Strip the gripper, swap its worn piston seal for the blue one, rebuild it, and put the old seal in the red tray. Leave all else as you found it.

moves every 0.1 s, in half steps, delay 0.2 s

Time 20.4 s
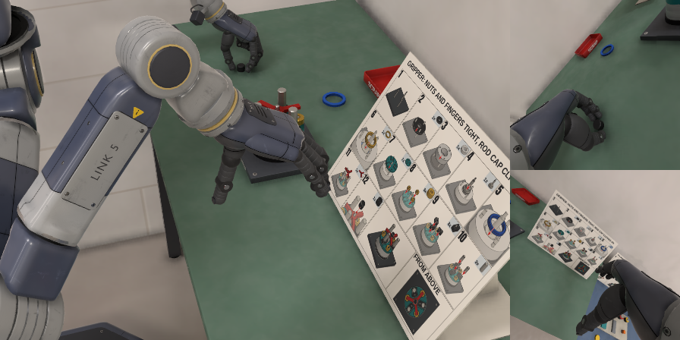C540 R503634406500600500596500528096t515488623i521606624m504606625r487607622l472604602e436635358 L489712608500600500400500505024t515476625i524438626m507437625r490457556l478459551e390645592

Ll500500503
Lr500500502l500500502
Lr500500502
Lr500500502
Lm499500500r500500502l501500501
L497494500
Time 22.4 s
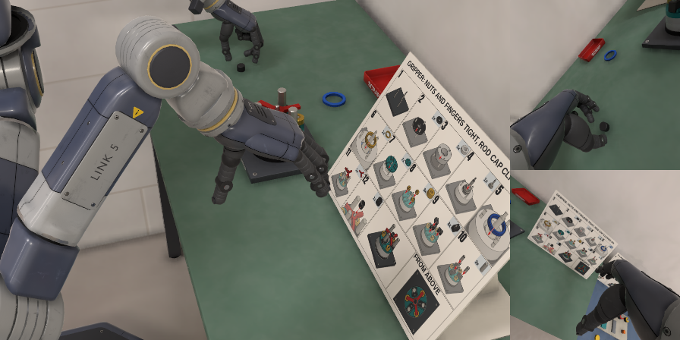C540 R503634406500600500596500528096t515488623i521606624m504606625r487607622l472604602e436635358 L489706608500600500400500505043t514488626i522415628m505446612r490460566l478461560e389642593

Lm501501490
Lm500500495
Lt500501500
hold
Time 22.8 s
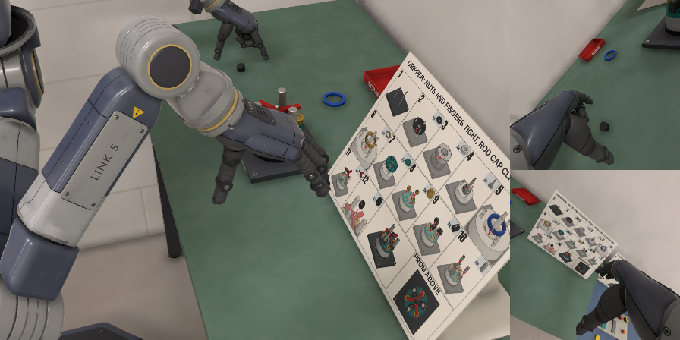C540 R503634406500600500596500528096t515488623i521606624m504606625r487607622l472604602e436635358 L489706608500600500400500505071t515511623i516394624m506457578r490460566l478461560e389642593

L497494500m500500499
L499486498t500495501i500505501
L505472481499500498500t500488502i500515502e499484508
L513460453499502498500i500517501e502478512
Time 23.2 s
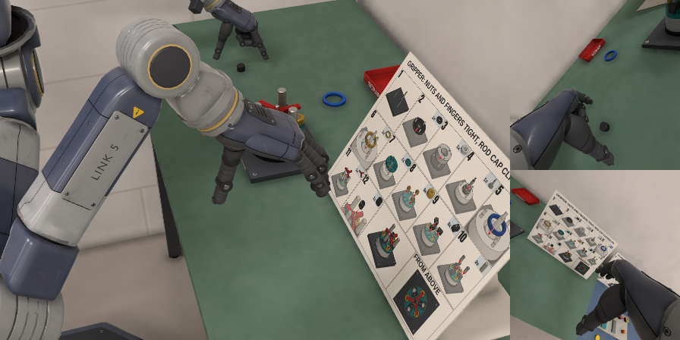C540 R503634406500600500596500528096t515488623i521606624m504606625r487607622l472604602e436635358 L489705608500600500400500505072t515512623i515394624m506457575r490460566l478461560e389642593

L518460428500504500500t500487500i500514500e508480509
L524462413500506500500t500490500i500512500e518486506
L526466406500506500500t500491499i500513500e525488505
L528466405499506498500t500489500i500513500e532488505
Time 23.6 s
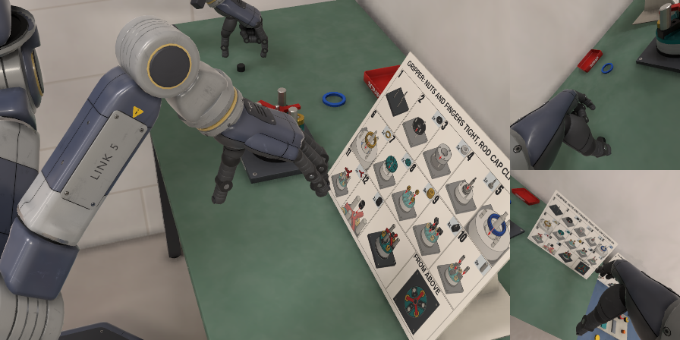C540 R503634406500600500596500528096t515488623i521606624m504606625r487607622l472604602e436635358 L493697597501600500400501507048t515498625i516413625m506457575r490460566l478461560e389638595

L526466406499506498500t500489500i500512500e537488504
L526468406500506500500t500489500i500505500e544490500
L526468406500506500500t500491500i500504500e550492498
L526466406499508498500t500491500i499503500e553492495
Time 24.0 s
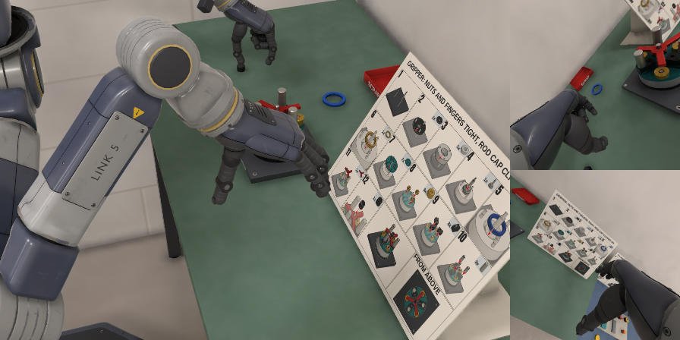C540 R503634406500600500596500528096t515488623i521606624m504606625r487607622l472604602e436635358 L498691578501600500401501511030t515487625i516427625m506457574r490460566l478461560e395636596

L526466406499508498500t500499499i500506499m500500499e558492491
L525466404499506498500t500500499i500501500m500499500e562490488
L525470404500506500500t500499500i500501500e568490482
L528474405502506499500t500493499i500504499m500500499r500500499l501499499e572492477
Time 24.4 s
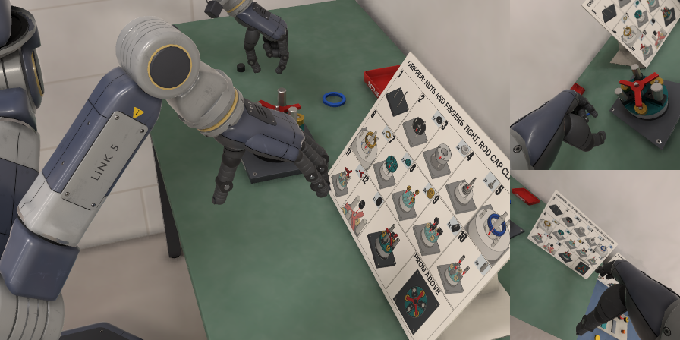C540 R503634406500600500596500528096t515488623i521606624m504606625r487607622l472604602e436635358 L506683555502600499401502516018t515477624i515432625m506457574r490460566l478461560e407634595

L528484405500506497500t500501501i499500500m500500499l501500499e571496470
L526492403499506498500t500499500i500501500m500500501r500499500l501500500e569500464
L524498416499506498500t500497500i500504500m500500499r500500499l500500499e560504463
L518502434t500499500i500499500m500500501r500500501l500500501e549502468
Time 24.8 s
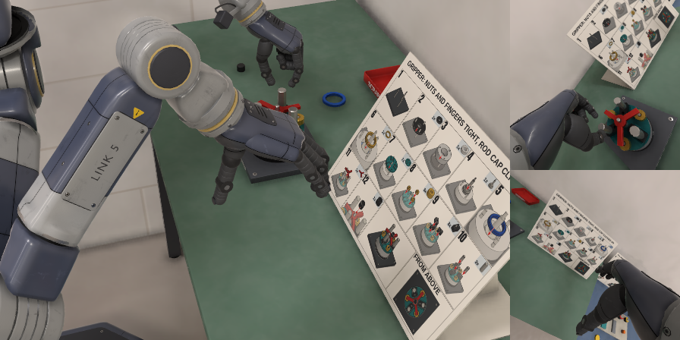C540 R503634406500600500596500528096t515488623i521606624m504606625r487607622l472604602e436635358 L511679537502600500402502520014t515474624i515434625m506457573r490460565l479461559e422632590

L508500460500502500500t500499500
L502498483
L500498497
L497500500
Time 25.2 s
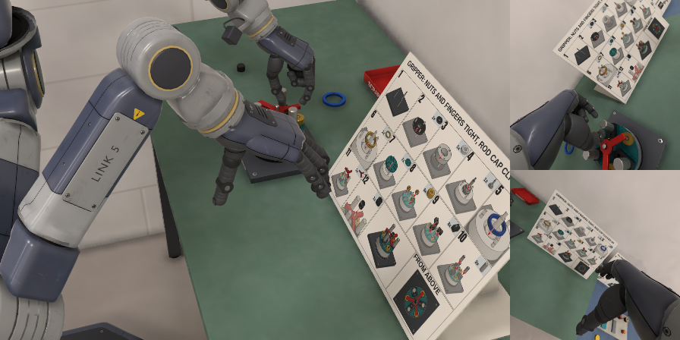C540 R503635406500600500596500528096t515488623i521606624m504606625r487607622l472604602e436635358 L516679521502600500403502523015t515474624i515433625m506457574r490460566l479461560e433632584

hold
hold
L497510500
L497520500
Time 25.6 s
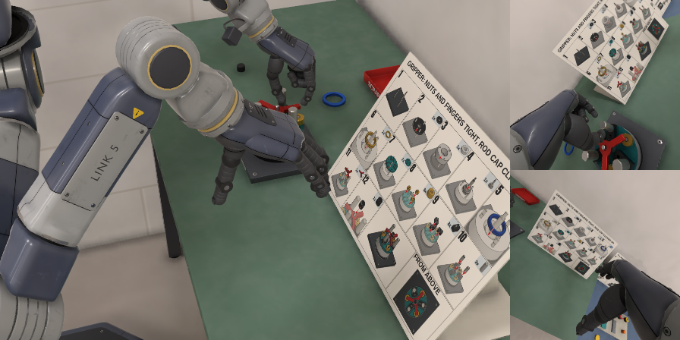C540 R503634406500600500596500528096t515488623i521606624m504606625r487607622l472604602e436635358 L516679521502600500403502523015t515474624i515432625m506456574r490460566l479461560e433632583

L497524500
L497520500
L498516501
L498512501
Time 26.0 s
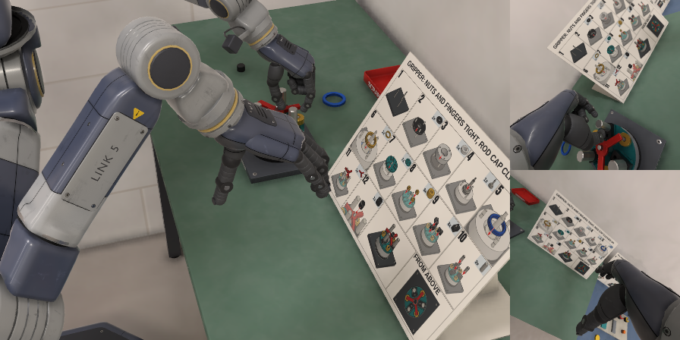C540 R503635406500600500596500528096t515488623i521606624m504606625r487607622l472604602e436635358 L516683521502600500403502523015t515474624i515432625m506456574r490460566l479461560e433634583

hold
L496500501
Lt500497500i500503500
Lt500496500i500504500
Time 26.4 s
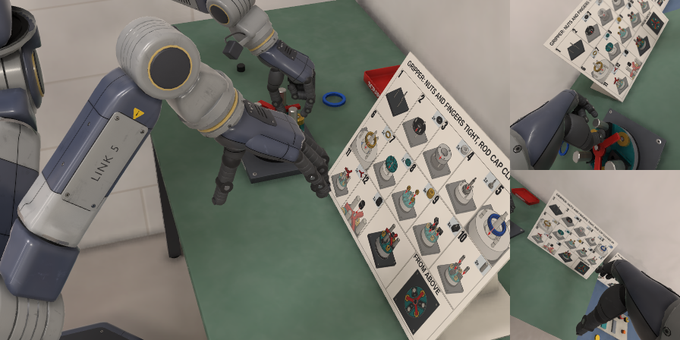C540 R503635406500600500596500528096t515488623i521606624m504606625r487607622l472604602e436635358 L516685521502600499403502523015t515474624i515432625m506456574r490460566l479461560e432636582

hold
Lt500496500i500504500
Lt500497500i500504500
Lt500497500i500504500
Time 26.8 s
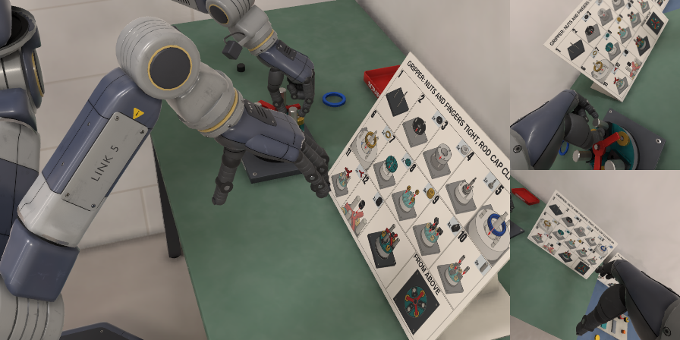C540 R503635406500600500596500528096t515488623i521606624m504606625r487607622l472604602e436635358 L516685521502600499403502523010t515471624i516435625m506457574r490460566l479461560e432636582

Lt500497500i500502500
Lt500496500i500499500
Lt500497499i500505499
Lt500493498i501510497m500500497r500500497l500500498
Lt501489496i502514495l501500497
Li502513496m500500497r500500497
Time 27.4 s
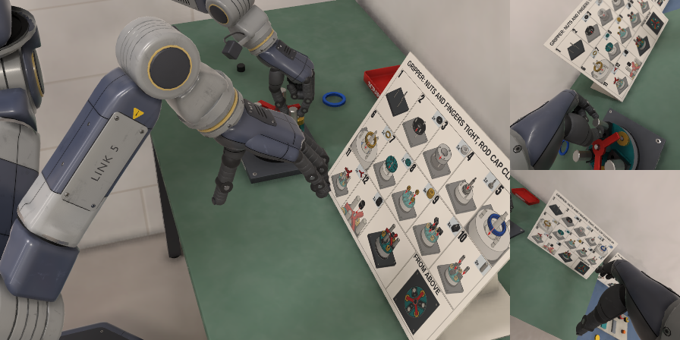C540 R503635406500600500596500528096t515488623i521606624m504606625r487607622l472604602e436635358 L516685521502600499403502523005t515467624i515438626m506457574r490460566l479461560e432636582

Lt501488496m500500497r500500497l501499497
Lm500500497r500500497
Lm500500497l500500498
L498496501m500500497r500500497l500500498
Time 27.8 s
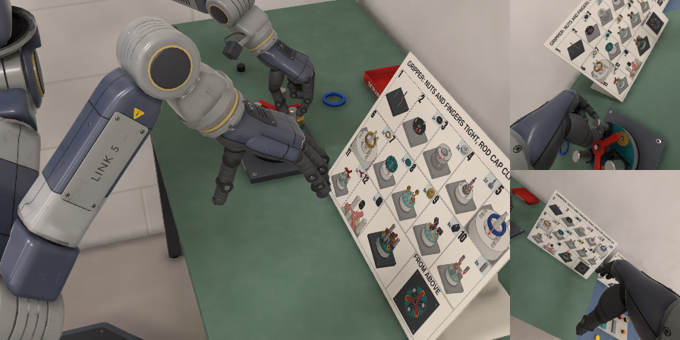C540 R503635406500600500596500528096t515488623i521606624m504606625r487607622l472604602e436635358 L516685521502600500403502523004t515467624i516440625m506456570r490460562l479460556e432636582

L498484501
L498468501m500500497r500499497l500499498
L497456500e506474508
L496450501m500500497r500499498l500499498e509468508
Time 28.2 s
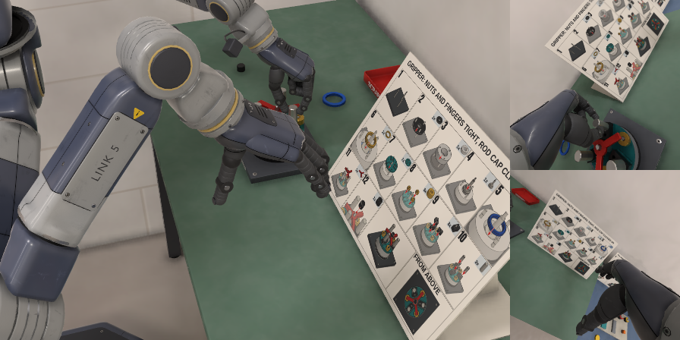C540 R503635406500600500596500528096t515488623i521606624m504606625r487607622l472604602e436635358 L516684521502600500403502523004t515467624i516440625m506456567r490460559l479460554e433635583

L496450501
L494454505500502500500
L478460526500508500500m500499498r500499499l500499499
L457468551500512500500
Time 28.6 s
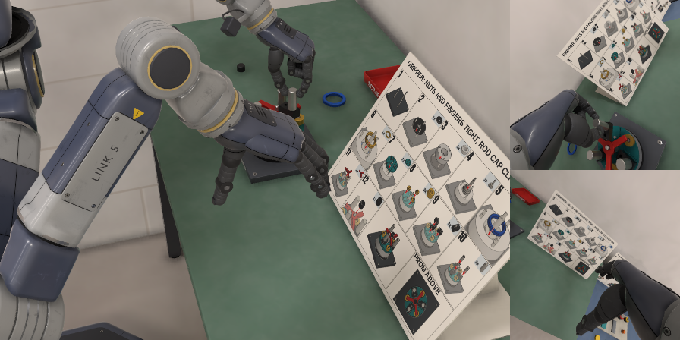C540 R503635406500600500596500528096t515488623i521606624m504606625r487607622l472604602e436635358 L516673521503600499403503523004t515467624i516439625m506456564r490459557l478459552e434630584

L438486569499516498500e420498548
L430504578499520498500r499498499e403506546
L431526580500522500500e400518533
L436542573500520500500e404526519
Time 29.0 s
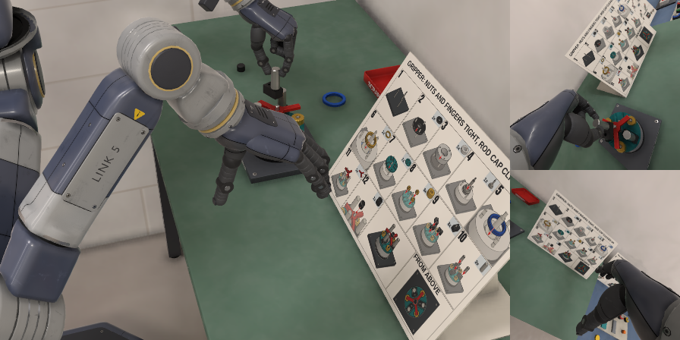C540 R503635406500600500596500528096t515488623i521606624m504606625r487607622l472604602e436635358 L506669532503600499406503533005t515467624i516439625m506455562r490458556l478458551e423628591

L439552571498518501500e408528511
L441554570501518502500
L439552571501518502500
L438552569500518500500
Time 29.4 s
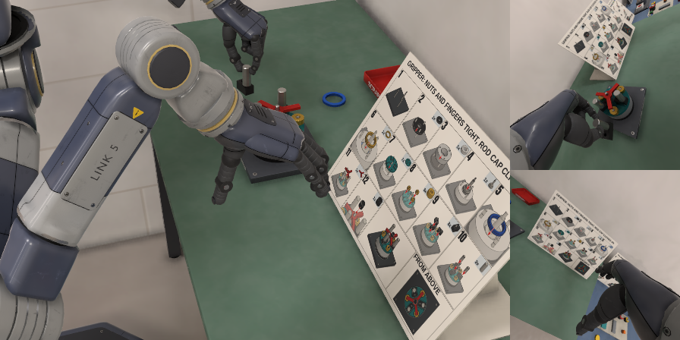C540 R503635406500600500596500528096t515488623i521606624m504606625r487607622l472604602e436635358 L494677547503600498411504545005t515467624i516439625m506455562r490457556l478458551e401633597

L436554571500520500500
L439554568501520502500e445518486
L452550555501514502500e461514488
L466546538500510500500e477514488
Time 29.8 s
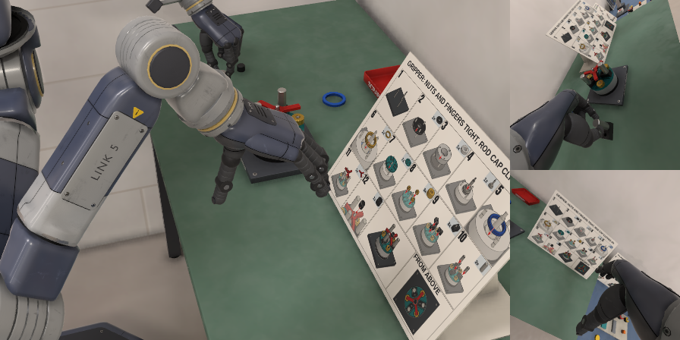C540 R503634406500600500596500528096t515488623i521606624m504606625r487607622l472604602e436635358 L479691564503600498419503559005t515467624i516439625m506455562r490457556l478458551e383640594

L482534520500506500500
L495520507
L499512498
L499510498t501491497i502509497
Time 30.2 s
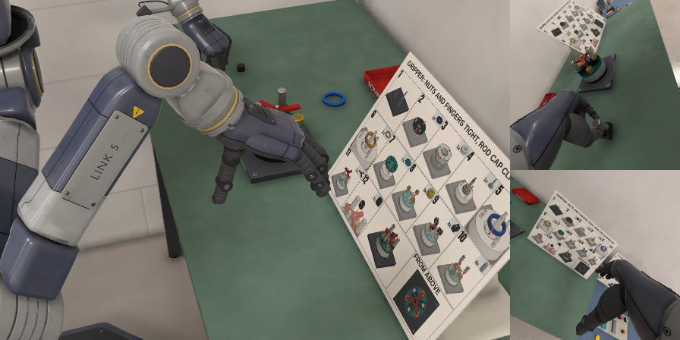C540 R503634406500600500596500528096t515488623i521606624m504606625r487607622l472604602e436634358 L473700571502600498423503564005t515467624i516439625m506455562r490457556l478458551e377643591

Lt500497499i500503499
Lt500501500i500499500
Lt500502500i499498500
Lt500503500i500497500
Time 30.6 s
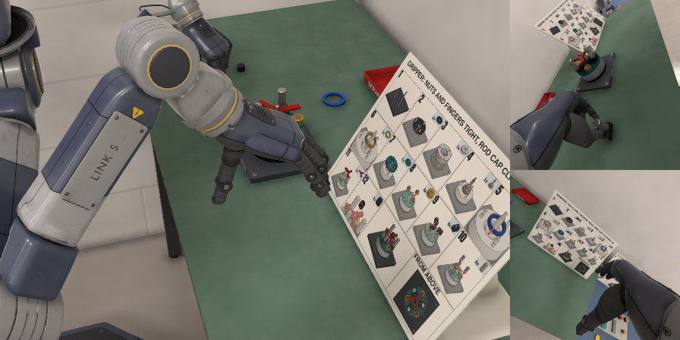C540 R503634406500600500596500528096t515488623i521606624m504606625r487607622l472604602e436635358 L473702571502600498423503564006t515468624i516439625m506455562r490457556l478458551e377644591

Lt500504500i500496500
hold
Li500497500m500500502r500501502l500501501
Lt500502500m500502507r500502506l501502505
Lm500501509r500502504l500502504
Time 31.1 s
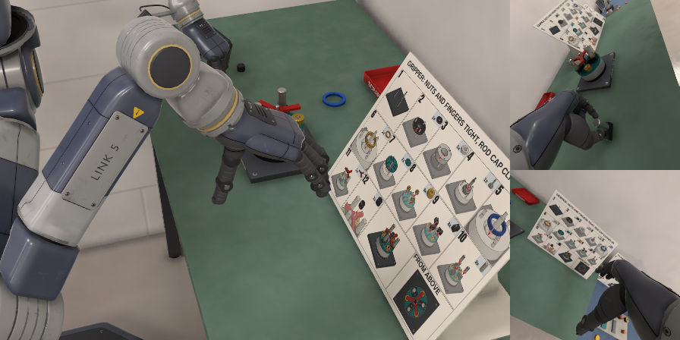C540 R503634406500600500596500528096t515488623i521606624m504606625r487607622l472604602e436635358 L473702571502600498423503564012t515472624i515435625m506455562r490457556l478458551e377644591

Li500499500m500501508r500501507l501502506
Lr500501505
Lr500501505l501500504
Lm500500502r500500502
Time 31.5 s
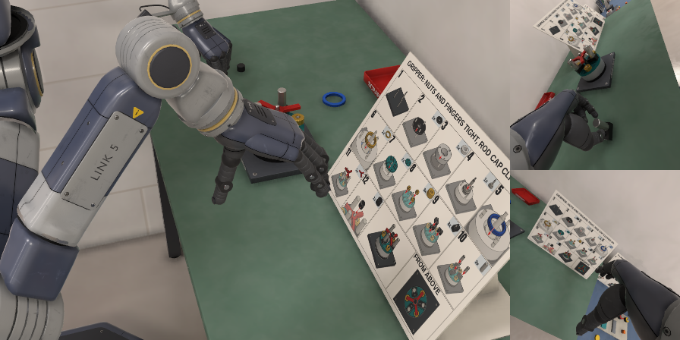C540 R503634406500600500596500528096t515488623i521606624m504606625r487607622l472604602e436635358 L473702571502600498423503564014t515474624i515433625m506457571r490459561l478461555e377644591

Lr500500501
L497498500
L497488500
L497478500
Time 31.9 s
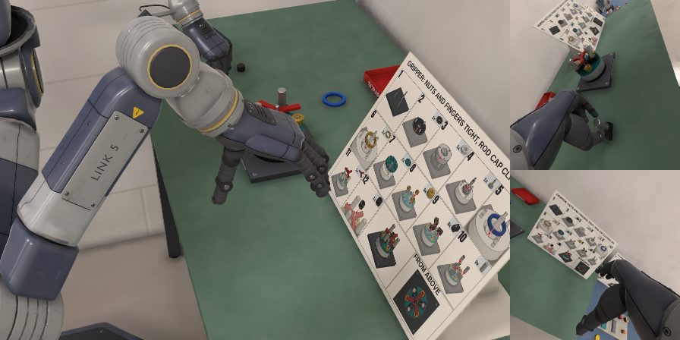C540 R503634406500600500596500528096t515488623i521606624m504606625r487607622l472604602e436635358 L473702571502600498423503564014t515474624i515432625m507457573r490460566l479461559e377644591

L497472500
L502468496t500501500
L522460479500502500500
L547456459e553476521
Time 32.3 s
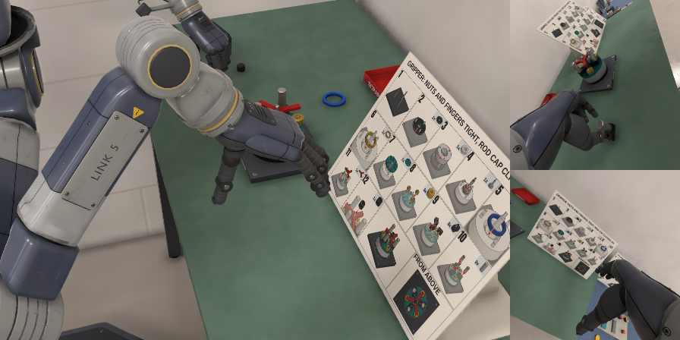C540 R503634406500600500596500528096t515488623i521606624m504606625r487607622l472604602e436635358 L473697571502600498423503564014t515474624i515432625m507457574r490460566l479461559e376642591

L564458442500504500500e576474520
L573460435500504500500e588478513
L576462432500504500500e593478506
L575464431502504499500e597478498
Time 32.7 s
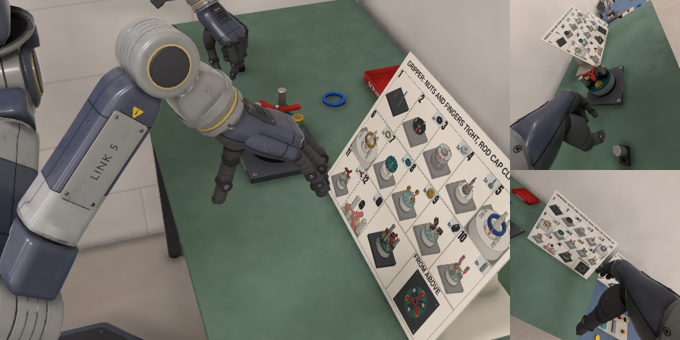C540 R503634406500600500596500528096t515488623i521606624m504606625r487607622l472604602e436635358 L484688561502600498425503566015t515475624i515432625m507457574r490460566l479461559e387638595

L575466431500504497500e598478490
L573472432499504498500
L564484442499504498500
L550494454
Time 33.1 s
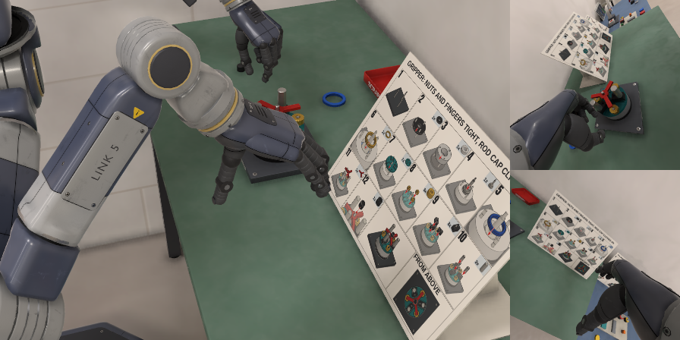C540 R503634406500600500596500528096t515488623i521606624m504606625r487607622l472604602e436635358 L501680546502600498427503568015t515475624i515432625m507457574r490460566l479461559e408633595

L528498474
L509498492
hold
L497498500
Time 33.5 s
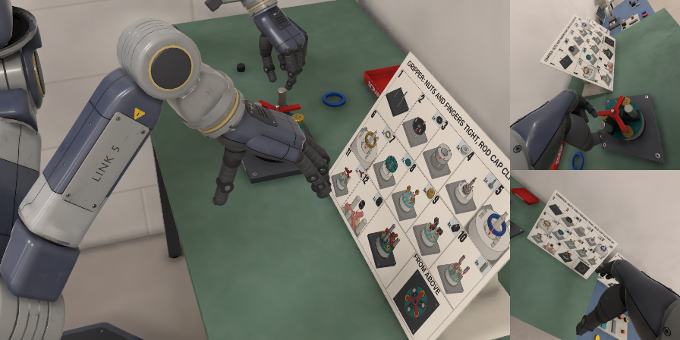C540 R503635406500600500596500528096t515488623i521606624m504606625r487607622l472604602e436635358 L511679538502600498428503569015t515475624i515432625m507457574r490460566l479461559e422631591

hold
hold
hold
hold
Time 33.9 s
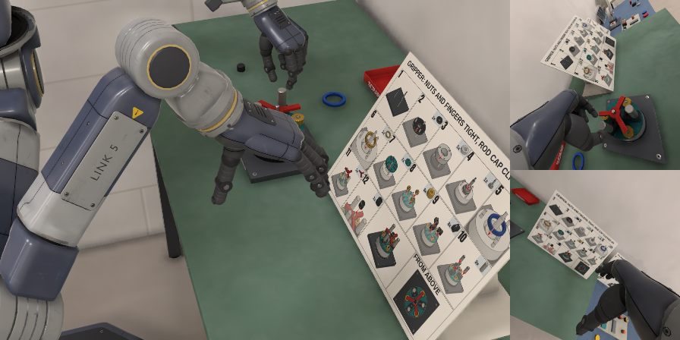C540 R503634406500600500596500528096t515488623i521606624m504606625r487607622l472604602e436635358 L511679538502600498428503569015t515475624i515432625m507457574r490460566l479461559e422631591

L497510503500502500500
L498520501501504502500
L497524500e505504496
L497520500500502500500
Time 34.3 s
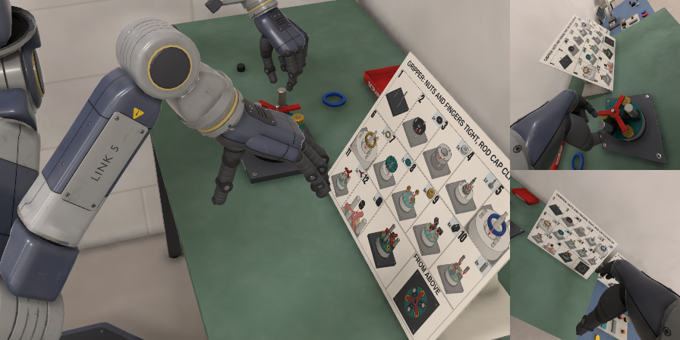C540 R503634406500600500596500528096t515488623i521606624m504606625r487607622l472604602e436635358 L511681538502600498428503569015t515475624i515432625m507457574r490460566l479461559e422632590

L498516501
L498512501
hold
hold
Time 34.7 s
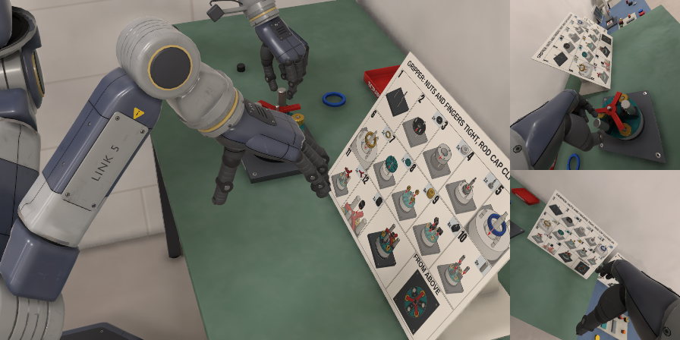C540 R503635406500600500596500528096t515488623i521606624m504606625r487607622l472604602e436635358 L511685538502600498429502571015t515475624i515432625m507457574r490460566l479461559e423633590

Lt500497500i499504500
Lt500496500i500504500
Li500505500
Lt500497500i501505500
Lt500497500i500505500
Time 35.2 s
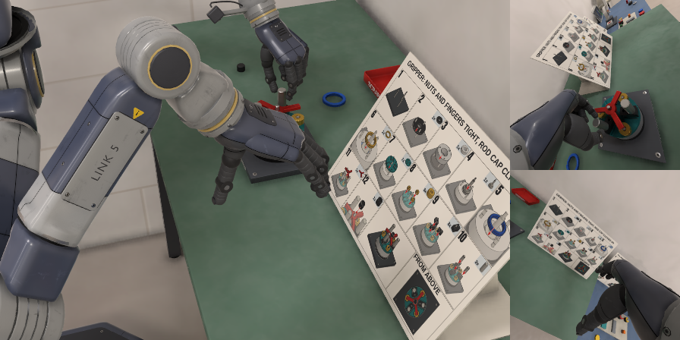C540 R503634406500600500596500528096t515488623i521606624m504606625r487607622l472604602e436635358 L511686538502600498429502571012t515473624i515435625m507457574r490460566l479461559e423634589

Li500505500
Lt500497501i500501500
Lt500499500i500503499
Lt500495499i501507498m500500499r500500499l500500499
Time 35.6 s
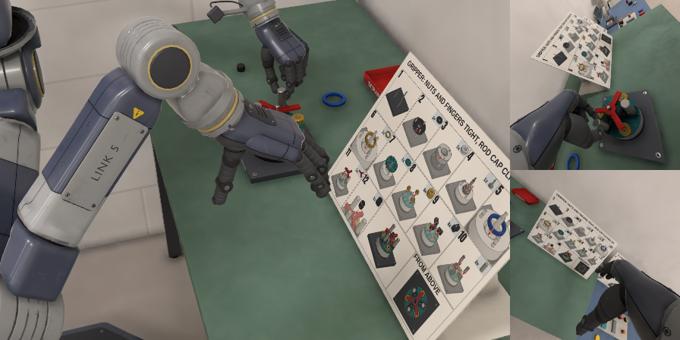C540 R503635406500600500596500528096t515488623i521606624m504606625r487607622l472604602e436635358 L511686538502600498429503571007t515470624i515439626m507457574r490460566l479461559e423634589

Lt501490497i502513496m500500497r500500497l500500497
Lt501488496i502513495l501500497
Lt501487496i502514496m500500497r500500497
Li502513496m500500497r500500497l501499498
Lm500500497l500500498
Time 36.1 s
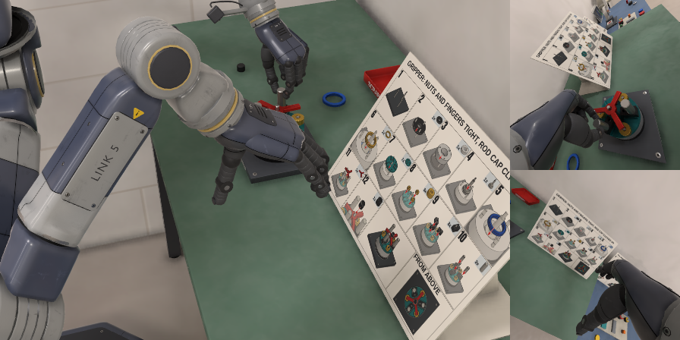C540 R503635406500600500596500528096t515488623i521606624m504606625r487607622l472604602e436635358 L511686538502600498429502571005t515469624i516441625m507457571r490460563l479461557e423634589

Lm500500497r500500497l500500498
L497496500m500500497r500499497l500500498
L497484500
L497470500m500500497r500499497l500499498
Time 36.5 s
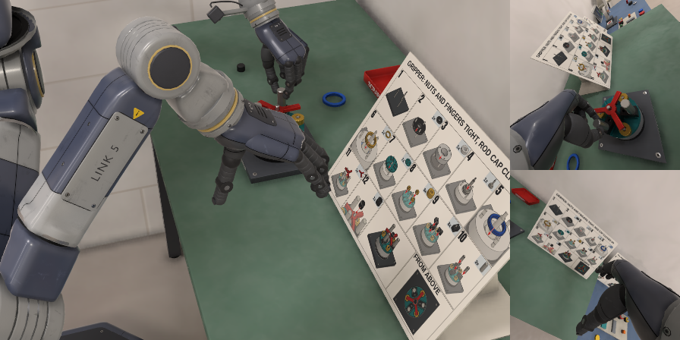C540 R503635406500600500596500528096t515488623i521606624m504606625r487607622l472604602e436635358 L511686538502600498429502571005t515469624i516441626m507456568r490460560l479460554e423634589

L496456501
L496450501
L498450501m500499498r500499499l500499499e505474506
L495456504500498500500e504472507
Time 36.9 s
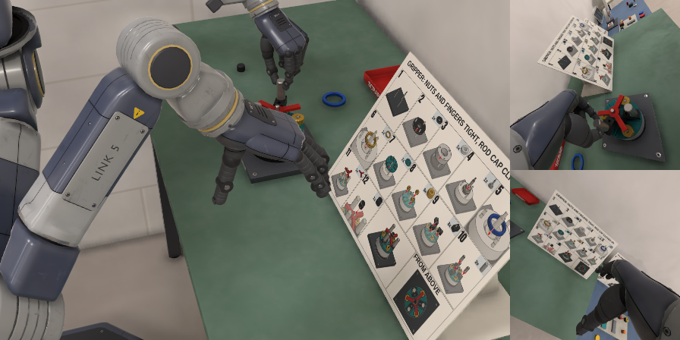C540 R503635406500600500596500528096t515488623i521606624m504606625r487607622l472604602e436635358 L511679538502600498429502571005t515469624i516441626m507456565r490459557l478459552e423631590

L485478523500492500500e480488514
L473502546500482500500r500499499e458502519
L462524565500476500500e437514521
L457538574500472500500e427522519
